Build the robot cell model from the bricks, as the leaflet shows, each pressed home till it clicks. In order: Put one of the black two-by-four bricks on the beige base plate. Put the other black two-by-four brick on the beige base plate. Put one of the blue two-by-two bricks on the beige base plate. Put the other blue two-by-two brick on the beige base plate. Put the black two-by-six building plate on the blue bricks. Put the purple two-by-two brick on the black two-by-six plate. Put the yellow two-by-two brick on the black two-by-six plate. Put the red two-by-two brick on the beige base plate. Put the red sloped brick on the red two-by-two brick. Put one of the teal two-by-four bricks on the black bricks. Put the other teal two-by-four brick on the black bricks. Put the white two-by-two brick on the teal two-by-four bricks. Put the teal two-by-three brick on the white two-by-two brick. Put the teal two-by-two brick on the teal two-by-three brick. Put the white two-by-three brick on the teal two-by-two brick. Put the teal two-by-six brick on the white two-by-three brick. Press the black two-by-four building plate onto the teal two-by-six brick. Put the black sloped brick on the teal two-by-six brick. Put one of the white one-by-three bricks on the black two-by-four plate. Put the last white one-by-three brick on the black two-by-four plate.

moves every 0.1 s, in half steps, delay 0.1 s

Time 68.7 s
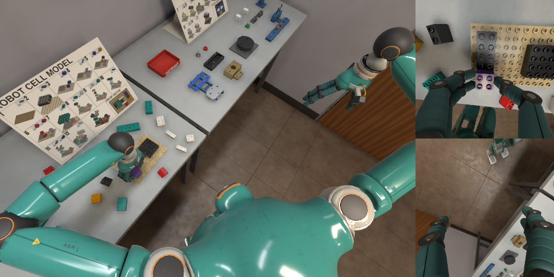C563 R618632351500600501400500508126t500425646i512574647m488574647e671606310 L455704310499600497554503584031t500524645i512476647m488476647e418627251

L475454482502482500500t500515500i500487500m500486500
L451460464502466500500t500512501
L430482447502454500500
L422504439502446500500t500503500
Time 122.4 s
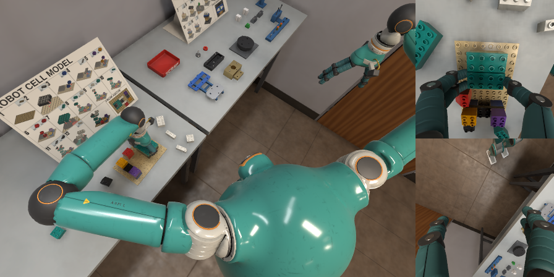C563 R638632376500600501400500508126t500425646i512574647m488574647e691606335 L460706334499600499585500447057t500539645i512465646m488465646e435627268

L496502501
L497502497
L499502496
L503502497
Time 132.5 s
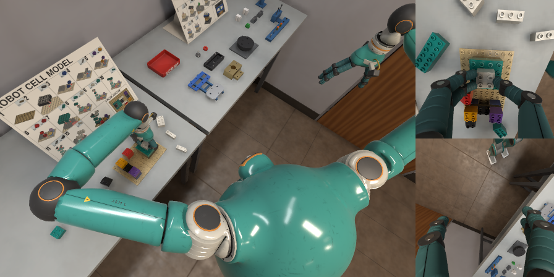C563 R638632376500600501400500508126t500425646i512574647m488574647e691606335 L462702337497600502585503447025t500522644i512480646m488480646e435626270

L500518498
hold
L500518498
hold
L500516498t500476490i500519493m500519493
L500508500t500492497i500507498m500507498
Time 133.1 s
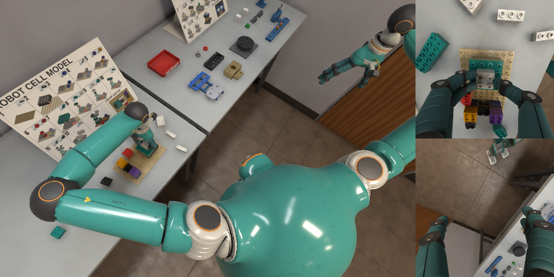C563 R638633376500600500400500508126t500425646i512574647m488574647e691606335 L462702337497600502585503447025t500522644i512480646m488480646e435626270

L500500500t500501500i500499500m500499500
L500498500500500500500t500502500i500498500m500498500
L500496500t500503500i500497500m500497500
L500478500t500503500i500496500m500496500
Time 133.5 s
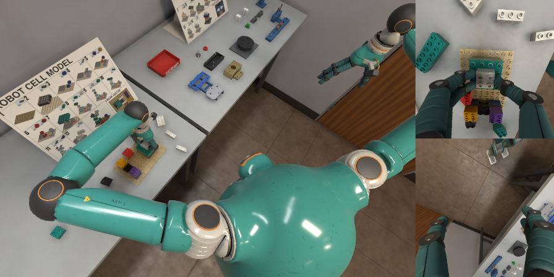C563 R638632376500600501400500508126t500425646i512574647m488574647e691606335 L462701337497600501585503447031t500525644i512477646m488477646e435626270

L499460496500498500500t500514501i500487500m500487500
L491456467500490498500i500486500m500486500
L480464434500480498500t500510501
L473486404498470498500
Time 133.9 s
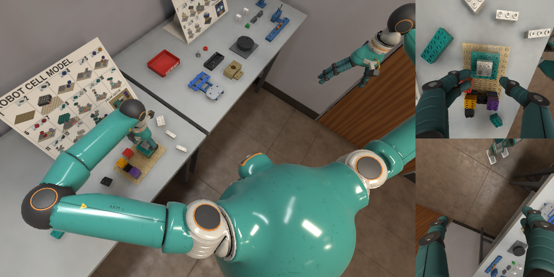C563 R638632376500600501400500508126t500425646i512574647m488574647e691606335 L460693330498600502589503454056t500537645i512465646m488465646e435621261

L468510388498466498500
L468520382498464498500
L467520384498464498500
L467522384498464498500
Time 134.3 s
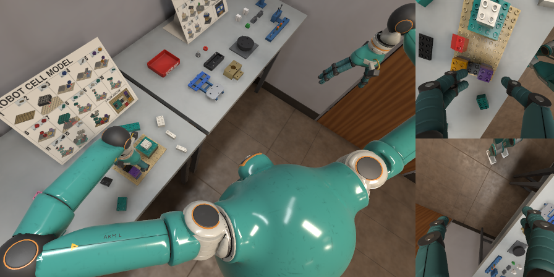C563 R638632376500600501400500508126t500425646i512574647m488574647e691606335 L453696305499600501598501479058t500538645i512463646m488463646e440611236

L469522386498464498500e550454407
L470524397498468498500e548464425
L474526414498474498500
L486532445498484498500
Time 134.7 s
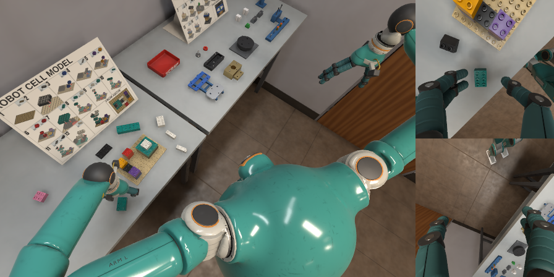C563 R638632376500600501400500508126t500425646i512574647m488574647e691606335 L447701282500600500600500503058t500538645i512463646m488463646e450602219

L493530478498492500500
L497520495
hold
hold
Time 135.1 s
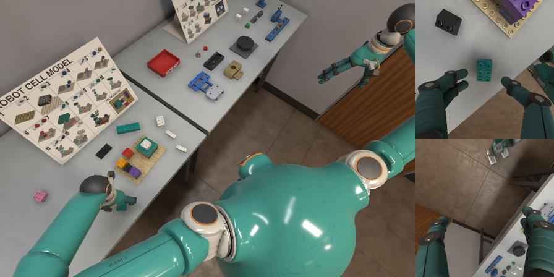C563 R638632376500600501400500508126t500425646i512574647m488574647e691606335 L446705279501600500600499507058t500538645i512463646m488463646e450602219

hold
L500500500
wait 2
L498520498502502500500t500495500i500505500m500505500
L497538497
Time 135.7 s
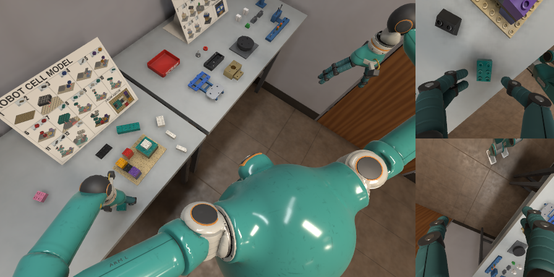C563 R638632376500600501400500508126t500425646i512574647m488574647e691606335 L446705279500600500600500506058t500538645i512463646m488463646e450603220

L498538498500502500500t500495500
L500532500t500495500i500505500m500505500
L500518500t500495500i500505500m500504500
Lt500495500i500505500m500504500
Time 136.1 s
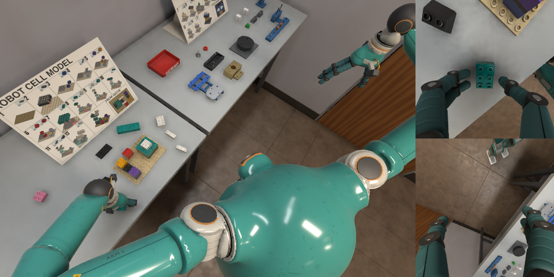C563 R638632376500600501400500508126t500425646i512574647m488574647e691606335 L446713279500600500600500505047t500532645i512468646m488468646e447605223

Lt500495500i500505500m500504500
Lt500495500i500505500m500504500
Lt500495500i500505500m500504500
Lt500495500i500505500m500504500
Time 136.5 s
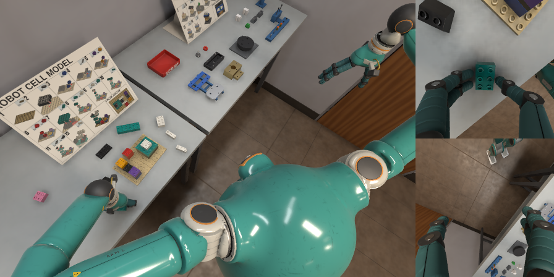C563 R638632376500600501400500508126t500425646i512574647m488574647e691606335 L446713278500600500600500505035t500526645i512474646m488473646e447605223

Lt500495500i500505500m500504500
Lt500495500i500505500m500504500
Lt500501500i500499500m500504500
Lt500493498i500505499m500504499
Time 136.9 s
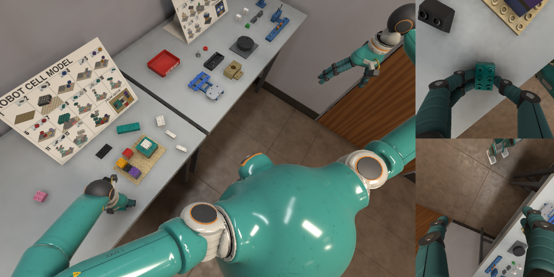C563 R638632376500600501400500508126t500425646i512574647m488574647e691606335 L446713279500600500600500505029t500522646i512477647m488476646e447605223

Lt500481492i500515495m500513496
Lt500469485i500524491m500521492
L500496500t500467483i500526489m500525490
L500480500i500527489
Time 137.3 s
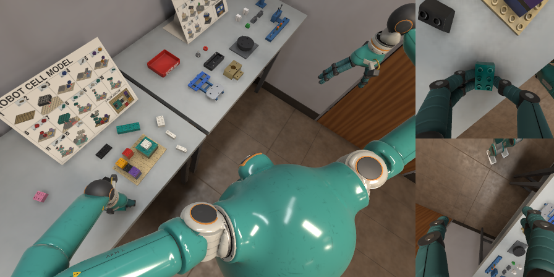C563 R638632376500600501400500508126t500425646i512574647m488574647e691606335 L446713278500600500600500505025t500520645i512478647m488477646e447605223

L501460504t500469484
L507440522500508502500
L514428548500516502500
L521432577498524500500
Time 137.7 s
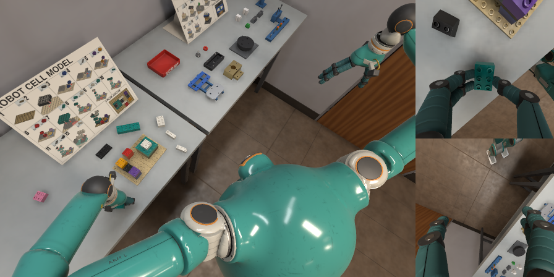C563 R638632376500600501400500508126t500425646i512574647m488574647e691606335 L447703282499600500600501501025t500520645i512478647m488477646e449603221

L525444596498530500500
L527452605500532500500
L529450607500532500500
L529450607500534500500
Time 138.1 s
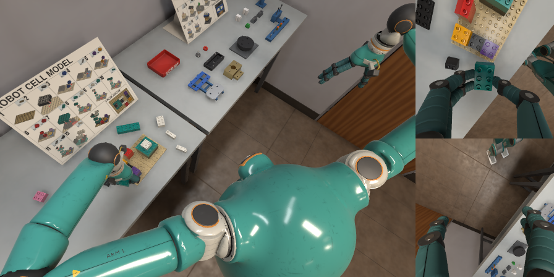C563 R638632376500600500400500508126t500425646i512574647m488574647e691606335 L452690303500600500598500479025t500520645i512478647m488477646e440610236

L531450606500534500500
L531456608500534500500e482526613
L528472603500532502500
L520518572500522502500
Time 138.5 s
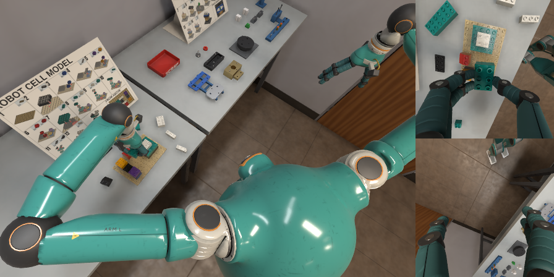C563 R638632376500600501400500508126t500425646i512574647m488574647e691606335 L459680327500600500589500454025t500520645i512478647m488477646e436617260

L510560537500512500500
L503562513
L502544502
L500522500
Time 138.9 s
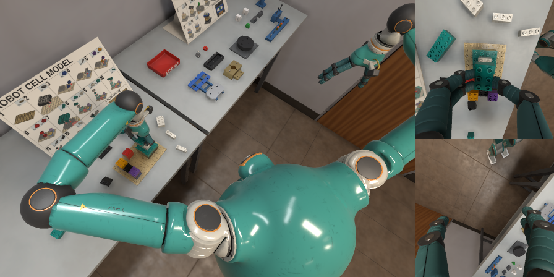C563 R637632376500600501400500508126t500425646i512574647m488574647e691606335 L461690335499600499585500447025t500520645i512478647m488477646e435622266

hold
L500500500502500500500
hold
hold
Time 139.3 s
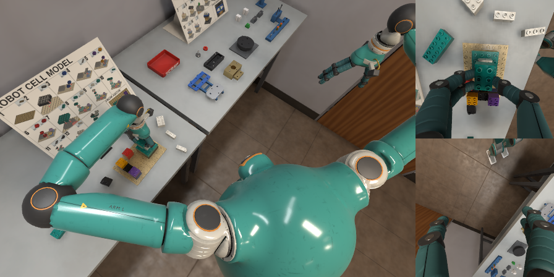C563 R638632376500600501400500508126t500425646i512574647m488574647e691606335 L461692335499600500585501447025t500520645i512478647m488477646e435623266

hold
hold
L506508508502498500500
L513518515503496503500
L511520513
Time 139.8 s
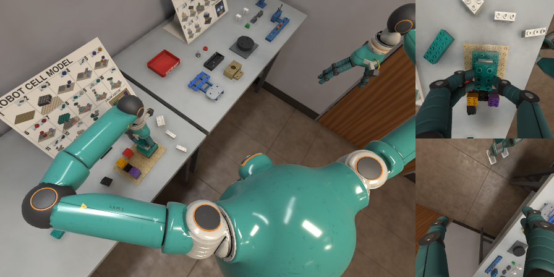C563 R638632376500600501400500508126t500425646i512574647m488574647e691606335 L462693336499600501586502448025t500520645i512478647m488477646e435624268

L505518507502498500500t500470484i500528488m500526489
L502514502
L500508500502500500500
L500504500
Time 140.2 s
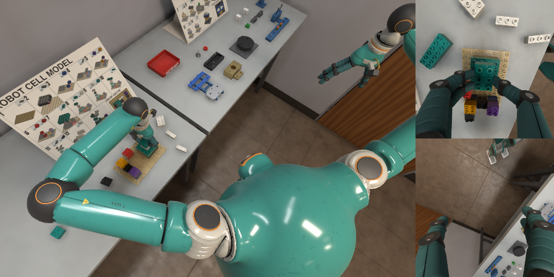C563 R638632376500600501400500508126t500425646i512574647m488574647e691606335 L463697337498600502586503449025t500520645i512478646m488477646e435625269

L500502500
L502502500
hold
L502502502
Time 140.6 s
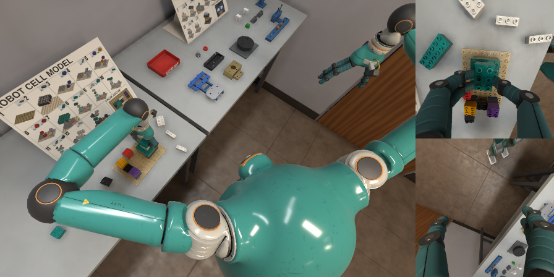C563 R638632376500600501400500508126t500425646i512574647m488574647e691606335 L463697337498600502586503449025t500520645i512478646m488477646e435625269

L497502503
L496502499
L497502495
L501502496
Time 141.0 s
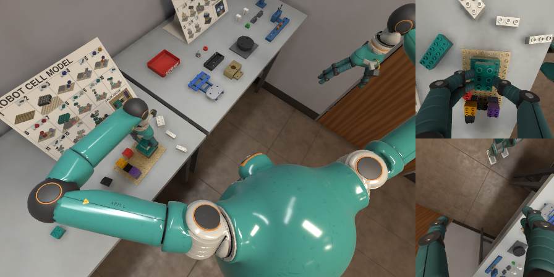C563 R638632376500600500400500508126t500425646i512574647m488574647e691606335 L463697337498600503586503449025t500520645i512478646m488477646e435625269

L503502497
L502504498
L500508502
L500512502
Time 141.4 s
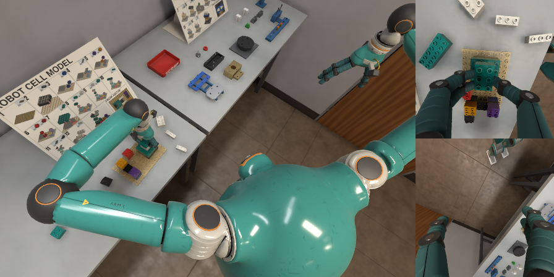C563 R638632376500600501400500508126t500425646i512574647m488574647e691606335 L463697337498600503586503449025t500520644i512478646m488477646e435625269

L500516500
L500518500
L500518498t500471485
hold
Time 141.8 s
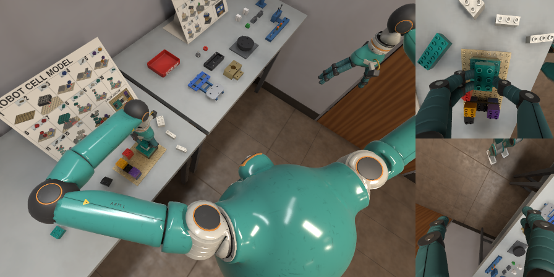C563 R638632376500600501400500508126t500425646i512574647m488574647e691606335 L463698337497600503586504449025t500519644i512478646m488477646e435626269

Lt500469484i500526490m500525491
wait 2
L500506500t500484494i500514496m500513497
L498498500t500501500i500501500m500501500
L500498500500500500500t500502500i500499500m500499500
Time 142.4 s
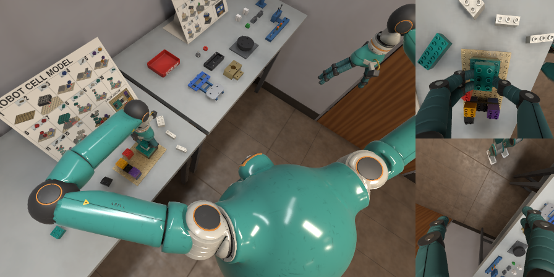C563 R638633376500600500400500508126t500425646i512574647m488574647e691606335 L463698337498600503586503449026t500520644i512477646m488477646e435626269

L500496500t500502500i500498500m500498500
L500478500t500502500i500497500m500497500
L495460495500496500500t500509500i500492500m500492500
L476456472500484500500t500517500i500487500m500487500
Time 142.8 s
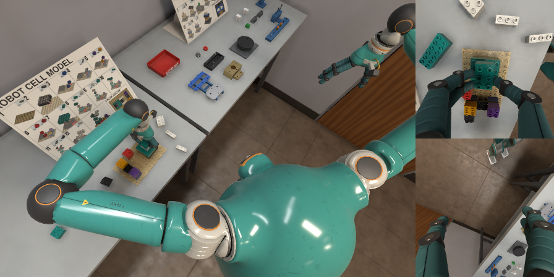C563 R638632376500600501400500508126t500425646i512574647m488574647e691606335 L463694337497600503586504450032t500523645i512474647m488474646e435624267

L455466447500468498500t500514501m500490500
L435488424500456498500
L426512409498448498500
L423522406499446496500i500499500
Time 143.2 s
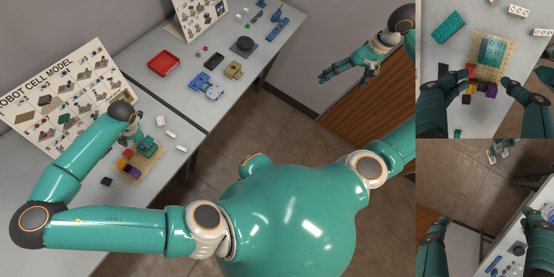C563 R638632376500600501400500508126t500425646i512574647m488574647e691606335 L452689324497600503596503474058t500538646i512463647m488464646e436617248

L422524408501446496500m500499500
L422522408500446498500
L423522406498446500500
L421522406498446498500e529474445
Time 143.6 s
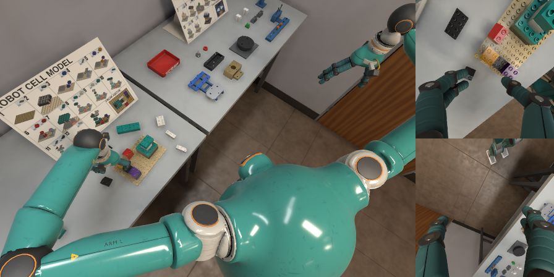C563 R638632376500600501400500508126t500425646i512574647m488574647e691606335 L435694303499600502599501516059t500539646i512463647m488463646e443608231

L422522408498446498500
L422522408498446500500
L421524406498446500500
L423522406498446500500
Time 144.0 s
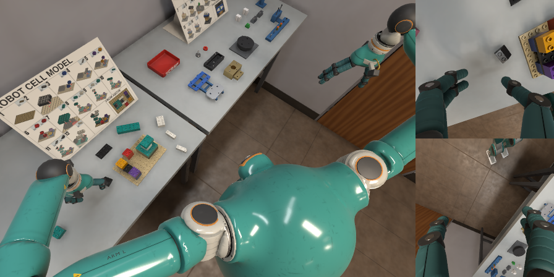C563 R638632376500600501400500508126t500425646i512574647m488574647e691606335 L418699282499600501584500555059t500539646i512463647m488463646e448604223

L424522409498448500500
L427520416500450500500
L436518428500458500500
L455514445498468500500
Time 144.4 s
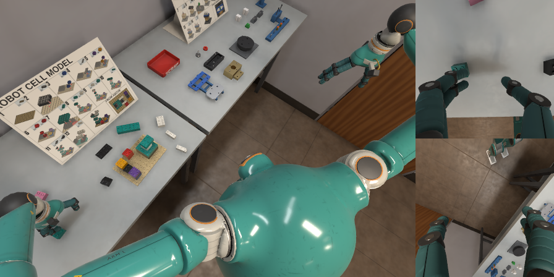C563 R638632376500600501400500508126t500425646i512574647m488574647e691606335 L402703262500600501557500582059t500539646i512463647m488463646e448604222

L473508465498480500500e497510497
L487504485
L495502497500498502500
hold
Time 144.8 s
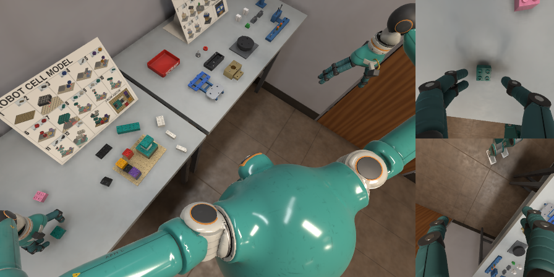C563 R638632376500600501400500508126t500425646i512574647m488574647e691606335 L396705256501600500546500589059t500539646i512463647m488463646e448605222

hold
hold
hold
hold
L502518498t500495500i500505500m500505500
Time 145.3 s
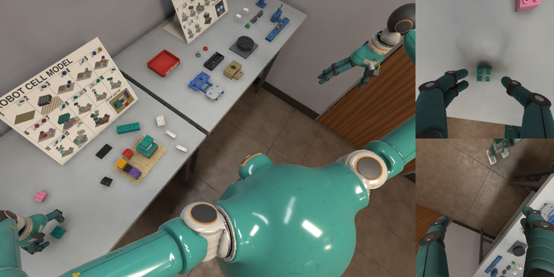C563 R638632376500600501400500508126t500425646i512574647m488574647e691606335 L396705255500600500546500589059t500539646i512463647m488463646e448605222

L505534495
L505538497t500495500i500505500m500505500
L502530498t500495500i500505500m500505500
L500518500t500495500i500505500m500505500
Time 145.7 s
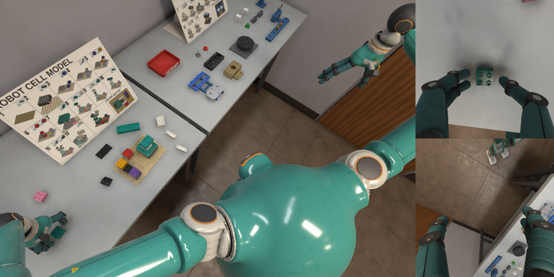C563 R638632376500600501400500508126t500425646i512574647m488574647e691606335 L397712255500600500546500589048t500533646i512468647m488468646e446607224

Lt500494500i500505500m500505500
Lt500494500i500505500m500505500
Lt500494500i500505500m500505500
Lt500494500i500505500m500505500
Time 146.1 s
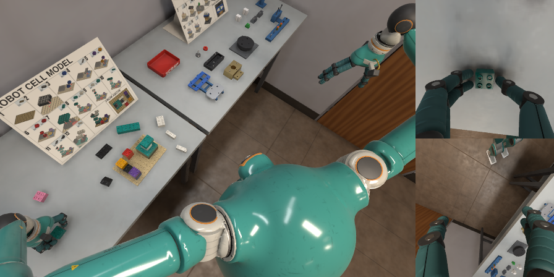C563 R638632376500600501400500508126t500425646i512574647m488574647e691606335 L397713255500600500546500589035t500526646i512473647m488474646e446607224

Lt500494500i500505500m500505500
Lt500494500i500505500m500505500
Lt500499500i500502500m500501500
Lt500487495i500510497m500509497
Lt500475488i500519493m500519493
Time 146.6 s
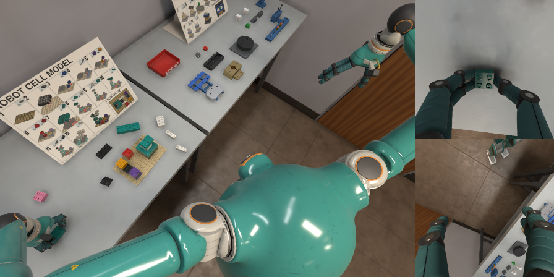C563 R638632376500600501400500508126t500425646i512574647m488574647e691606335 L397713255500600500546500589029t500523646i512477647m488477647e446607224

Lt500466482i500526489m500526490
Lt500468483i500526489m500526490
L500496500i500527489m500526489
L500476500
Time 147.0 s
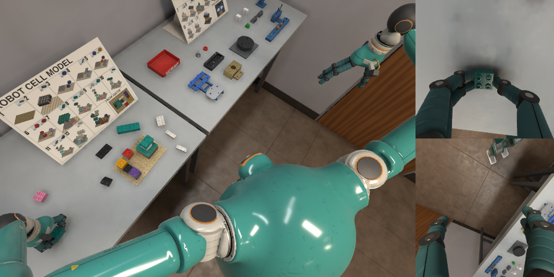C563 R638632376500600501400500508126t500425646i512574647m488574647e691606335 L397713255500600500546500589025t500520645i512478646m488478646e446607224

L505454505500496500500
L524442530500484498500
L546440558500472498500
L564454580500460500500
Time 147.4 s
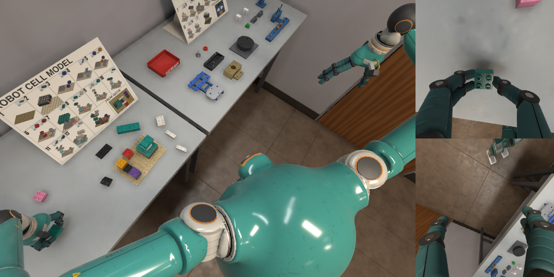C563 R638632376500600501400500508126t500425646i512574647m488574647e691606335 L401703260500600500538500592025t500520645i512478646m488478646e450602221

L575468595498452500500
L580476600498448498500
L582476601500448498500
L580476600500448500500
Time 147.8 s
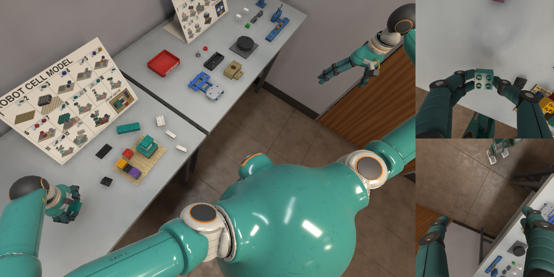C563 R638632376500600501400500508126t500425646i512574647m488574647e691606335 L417696280500600500503500600025t500520645i512478646m488478646e448602224

L580476600500448500500
L580476600500448498500
L581476603500448498500
L581476603500448500500
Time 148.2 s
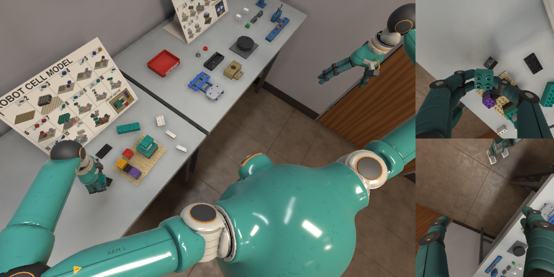C563 R638632376500600501400500508126t500425646i512574647m488574647e691606335 L434690303500600500466500594025t500520645i512478646m488478646e441610235

L580476600500448500500e466554587
L580476600500448500500e475546601
L578476600500448500500
L575482593500452498500
